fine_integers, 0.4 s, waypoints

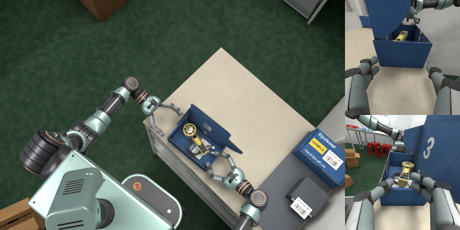R 417 -147 914, 17 94 -31, 97 -11 20, 35, tips 0 -27 145, 12 25 146, -12 25 147. L 448 95 863, -5 -95 -31, -100 5 -1, 103, tips 0 61 146, 12 -59 148, -12 -59 148. Base. Camera 157 -134 2234, 23 17 -96, 60 -80 0
41747,-14726,91380,-14712,-15243,-12804,3534,0,-2702,14541,1151,2537,14624,-1152,2549,14709,44811,9518,86250,13948,-14757,10156,10331,0,6099,14632,1151,-5936,14772,-1152,-5949,14759,0,0,0

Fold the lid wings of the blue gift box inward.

41650,-14800,90796,-14766,-15266,-12747,3754,0,-2954,14547,1152,2576,14614,-1152,2465,14732,44861,9499,86219,13951,-14753,10150,12610,0,10168,12525,1151,-10267,12834,-1152,-10181,12821,6,-9,0
